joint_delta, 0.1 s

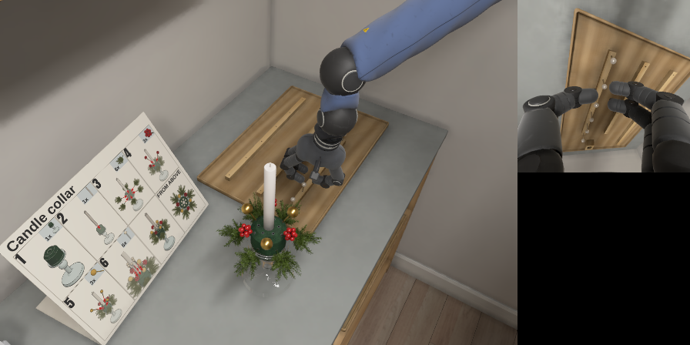R joints 90 57 -123 107 -54 -25 122, 707 -450 95, 24 -14 -96, 95 25 20, 15, tips 0 -20 159, 15 17 160, -15 17 160. Torso joints 911. Base. Camera 400 226 898, 38 -57 -73, -83 -56 0

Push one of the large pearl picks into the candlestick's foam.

R498498501496501501501501t500500499i500501500m500501500 B500500500
